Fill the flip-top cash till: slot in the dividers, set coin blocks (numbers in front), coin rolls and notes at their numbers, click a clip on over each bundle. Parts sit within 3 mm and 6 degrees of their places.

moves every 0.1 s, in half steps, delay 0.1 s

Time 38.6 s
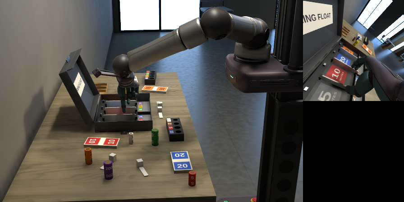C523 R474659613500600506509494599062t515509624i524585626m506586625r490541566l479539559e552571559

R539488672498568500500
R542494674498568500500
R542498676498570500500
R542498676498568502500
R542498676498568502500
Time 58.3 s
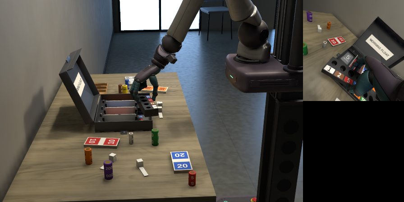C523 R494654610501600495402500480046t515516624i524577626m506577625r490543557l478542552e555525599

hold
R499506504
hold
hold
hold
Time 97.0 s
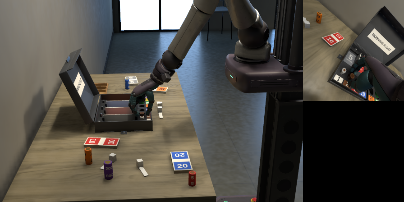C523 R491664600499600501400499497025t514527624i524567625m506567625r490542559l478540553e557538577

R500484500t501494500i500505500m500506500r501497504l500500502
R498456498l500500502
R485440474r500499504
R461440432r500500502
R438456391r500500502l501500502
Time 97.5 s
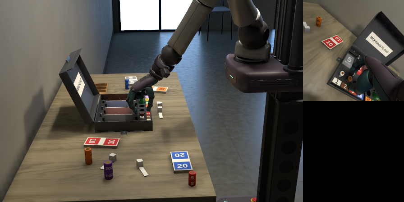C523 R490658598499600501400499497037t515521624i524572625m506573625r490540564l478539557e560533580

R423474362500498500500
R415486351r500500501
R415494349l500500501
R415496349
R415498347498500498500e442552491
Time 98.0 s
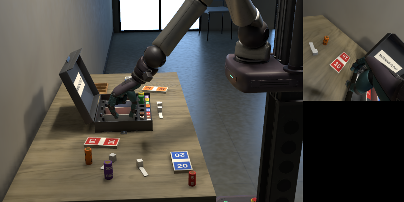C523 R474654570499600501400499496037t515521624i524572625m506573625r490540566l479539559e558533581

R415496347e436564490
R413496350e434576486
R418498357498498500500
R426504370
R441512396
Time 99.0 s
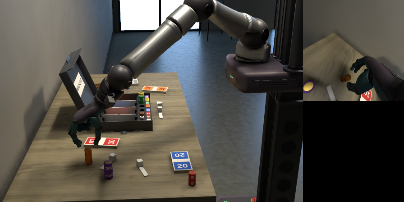C523 R449657528500600500400500495037t515521624i524572625m506573625r490540566l479539559e540560575

hold
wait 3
R504514503
R506530503t500506500i500494500m500494500
R506540503t500512500i500488500m500488500
R504540503t500512500i500488500m500488500
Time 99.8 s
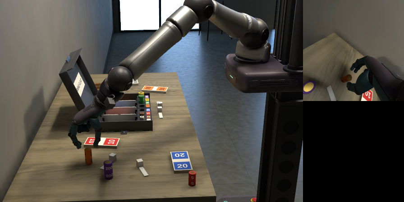C523 R449659528500600500400500495035t515522624i524571625m506572625r490540566l479539559e540561574

R502526502t500501500i500498500m500499500
Rt500505499i499498499m500498499r500501499l500500499
Rt501510497i499496498m500496498r500500497l500500497
Ri499494498l501500497
Rt501507498i499496499r500500497
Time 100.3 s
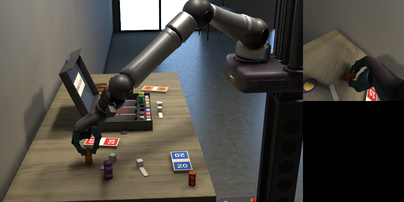C523 R450665527500600500400500495016t515531624i524562625m506563625r490540565l479539558e539564573

Rt500508498i499495499r500500497l501501498
Rl500501498
Rr500500497l500500498
Ri500496499r500500497l500500498
hold
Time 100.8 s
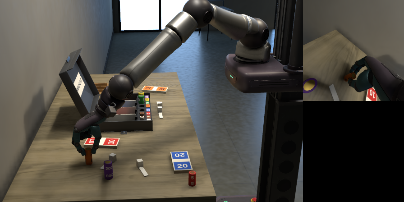C523 R450665528500600500400500495016t515531624i523561625m506562625r491540561l479540554e539564573

R502482504t501508498r500501498l500501498
R503456508
R512428529t502510497i499495498m500495498r499501498
R526410565t502511497i499494498m500494498r499501499l500501499
R543416604t502512497
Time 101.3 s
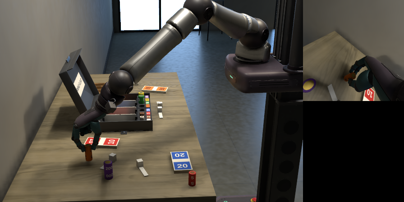C523 R450660529500600500400500495015t515531624i524561625m506562625r490541557l479541552e540560574

R557438636t501513496i499493498m499493497r500501499
R565464655500500500500t501514496r500502499
R568482663
R569490667500500502500i498493498
R569492667
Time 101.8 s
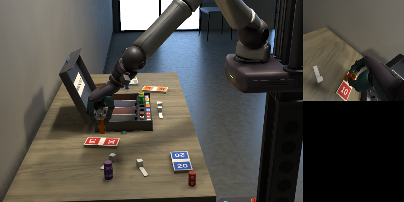C523 R460649554499600500400499495014t515532624i524561625m506562625r490543556l478542551e549538584

R569494667
R569494667
R569496667
R571496667
R571498667500498500500e506466568
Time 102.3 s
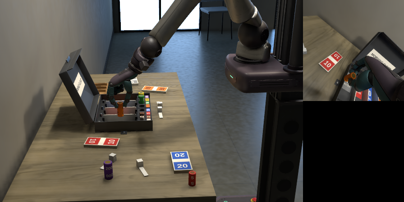C523 R473648587498600500400498495015t515532624i524561625m506562625r490543556l478542551e556527594

R569500665
R565508655
R559518638
R547530607
R531536571
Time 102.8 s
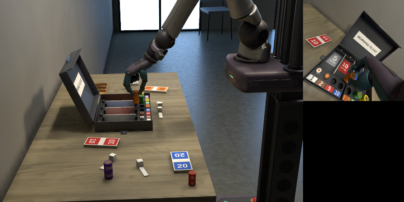C523 R486649619498600500400498494015t515532624i524561625m506562625r490543556l478542551e555522607

R517532538
R508522517
hold
hold
hold
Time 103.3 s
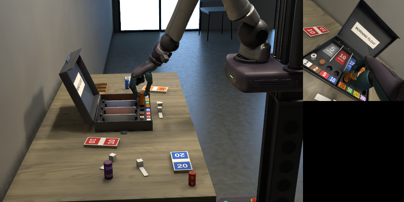C523 R490655628498600500400498494015t515532624i524561625m506562625r490543556l478542551e549525609

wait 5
R502500500498502500500
R504504500
R504508500
R502512500
R502514500498500502500
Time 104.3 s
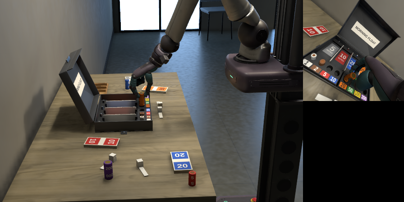C523 R490656628498600499400498495015t515532624i524561625m506562625r490543556l478542551e549526608

R502512500
R502508502
R502504502500500500500
hold
hold
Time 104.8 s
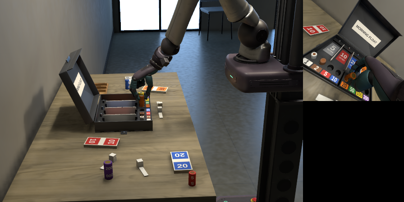C523 R490658628498600499400498495015t515532624i524561625m506562625r490543556l478542551e546528607

hold
R502508502
R502518502t500513496m501494498
R502524502e477528481
R502524502
R502516502
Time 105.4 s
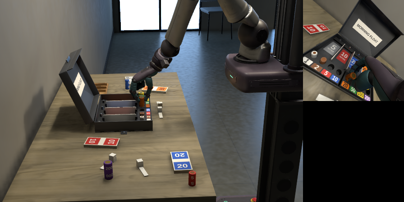C523 R490660628498600499400498495015t514532624i524561625m507562625r490543556l478542551e544530606

hold
hold
hold
Rt501510497i499495498m499495498
R502496502t500503499i500498499m500498499
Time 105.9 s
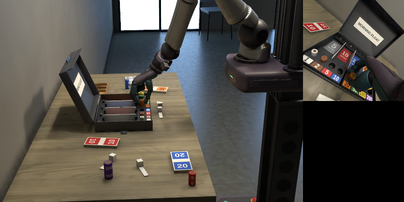C523 R490663628498600499400498495015t514532624i524561625m507562625r490543556l478542551e543532604

Rt500499500i500501500m500501500
Rt500497500i500503500m501503500
Rt500495500i500505500m500505500
Rt500496500
Ri500503500r500499501l500499501
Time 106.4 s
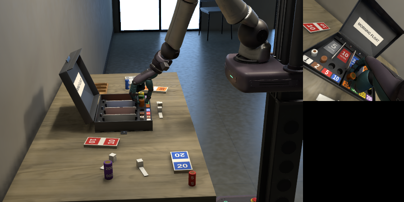C523 R490662628498600499400498495023t514528624i524565625m507566625r490543556l478542551e543532604

Rt501499500i500502500r500500503l500498504
R500484502t501496500i500505500m500504500r500499504l500499503
R500458504r500497504l501499505
R494440531r500498506l501499504
R485436574l501499504
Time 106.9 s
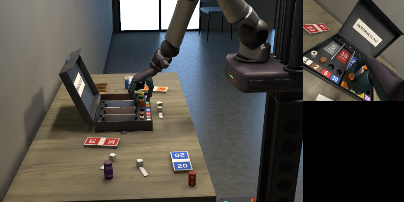C523 R490659628498600499400498495033t515523624i524571625m507571625r490540561l478540556e545530605

R472450618l500500502
R464468650r500500502l500500502e487494606
R460484664500500498500l500500501e470514598
R460494668502500498500
R462498670
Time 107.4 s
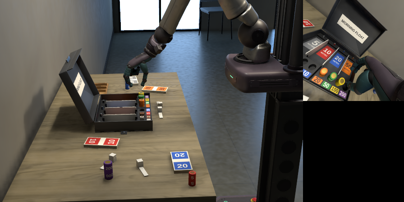C523 R483651653498600499400498495034t515522624i524571625m507572625r490540566l478539560e546525624

R464498670
R462500670
R462502670502500498500
R465510657
R471522639
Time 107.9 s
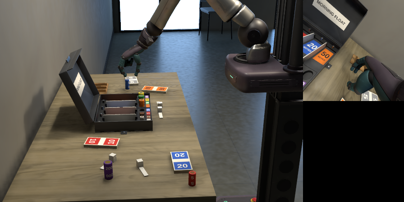C523 R475651687500600499400499495034t515522624i524571625m507572625r490540566l478539560e537534641

R478534603
R486540564
R494534533
R499522512
hold
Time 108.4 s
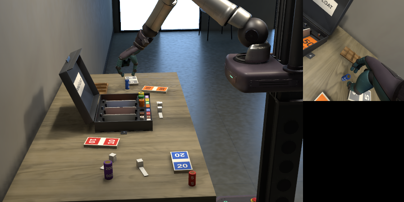C523 R471658704500600500400500495034t515522624i524571625m507572625r490540566l478539560e530546652

hold
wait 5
R502498498
R501498496
hold
hold
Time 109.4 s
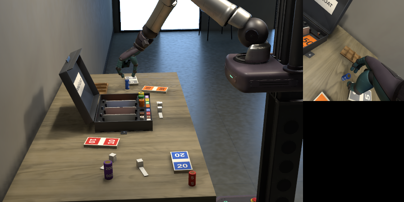C523 R471659704500600500400500495034t515522624i524571625m507572625r490540566l478539560e530547653

hold
hold
R498514496
R495528495500502500500
R495536495
R498534496t500505500i500495500m500494500
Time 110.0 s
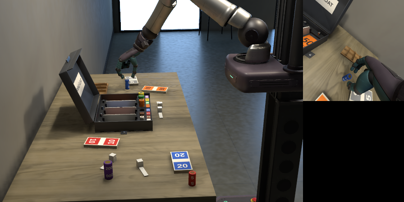C523 R471661703500600500400500495034t515522624i524571625m507572625r490540566l478539560e529548653

R502526498t500511500i500489500m500488500
R502516500t500511500i500489500m500488500
Rt500510500m500494499
Rt500498500i500495500m500499499
Rt500502499i499500500m499497499
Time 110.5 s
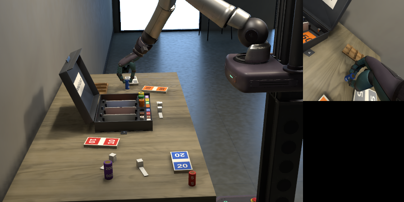C523 R470666703500600500400500496014t515532625i524560625m507561626r490540566l478539560e528551654

Rt501508497i499498499m499494498r500500498l501500498
Rt501511497r500500497
Ri500497499l501500497
Rm500495498r500500497
Rr500500497l501500497
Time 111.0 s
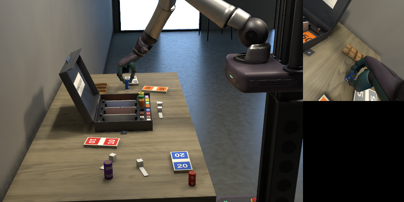C523 R470666703500600500400500496013t515532624i524560625m506560625r490540563l479539557e527551654

Ri499497499
Rr500500497l500500498
R504484498l500500498
R503456496
R506420481t500509497r500501498l500501498
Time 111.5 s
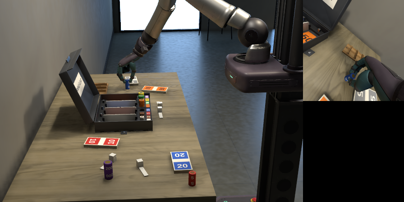C523 R470665703500600500400500496013t515532624i523559625m506560625r490540559l479539554e528551654

R511390456
R520390417
R531414377t499511497i499496499m500493498r499501499l500501499
R538448350500500500500t500512496i499495498
R542476334t500513496m500492497r500501499l500501499
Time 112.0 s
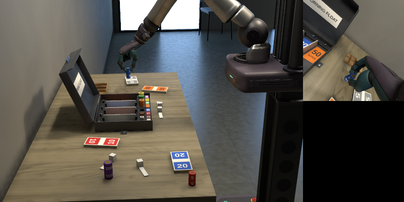C523 R473647689500600500400500496012t515533624i523559625m506560626r490541557l478541552e535536643

R543490329r500502499l500501499
R545496327500500500500
R545498325
R545500327500500502500
R545502327
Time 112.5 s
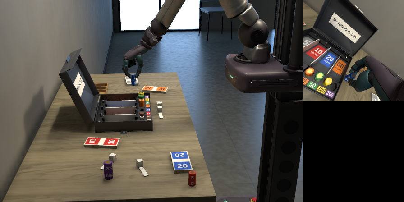C523 R481645655499600500400499496012t515533624i523559625m507560626r490543556l478542551e548523627

R547506329498500500500e549482405
R545520341
R538540364
R528552402
R517554441
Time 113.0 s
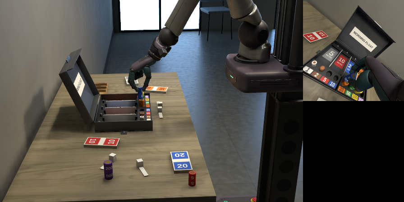C523 R489649622498600500400498496012t515533624i523559625m507560626r490543556l478542551e556521608

R509542475
R503526492
hold
hold
R502498502
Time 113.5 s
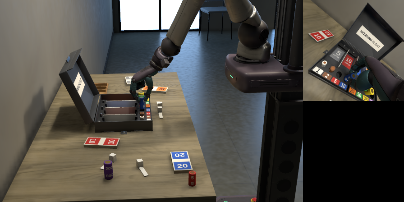C523 R490656617498600500400498496012t515533624i523559625m507560626r490543556l478542551e553527597

Rt499512497
hold
hold
hold
hold
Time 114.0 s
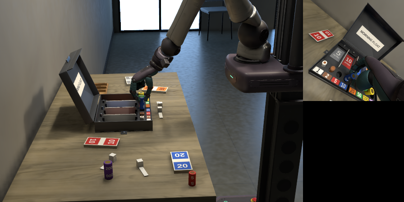C523 R490656617498600500400498496012t514533624i523559624m507560626r490543556l478542551e553527597

hold
hold
R500500504
hold
hold
R502498504
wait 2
R502500502502502502500
R502502500504502501500
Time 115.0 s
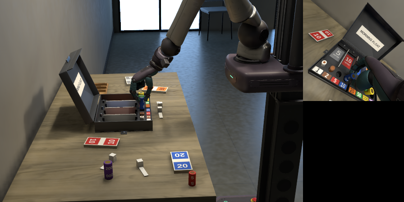C523 R490656617498600500400498496012t514533624i523559624m507560626r490543556l478542551e552527597

R502508500
R502512500
R502514502t500513496i500496499m499491496
R502512502
R502508502
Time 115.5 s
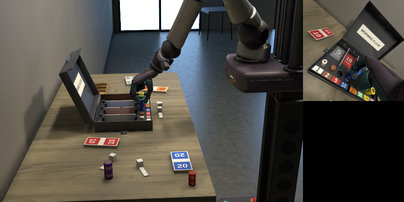C523 R490658617498600502400498497012t514533624i524559625m506560626r490543556l478542551e552530594

hold
hold
hold
R502510502
R502520502
R502526502
